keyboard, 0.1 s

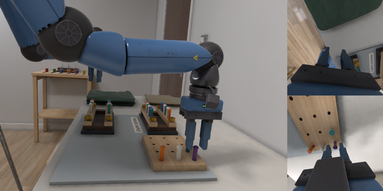R 153 212 514, 0 100 0, 99 0 15, 29. L -242 128 1070, 0 100 0, 93 0 -37, 38. Base. Camera 1067, 1 18 98, 100 -7 0

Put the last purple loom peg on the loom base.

R> d1 f4
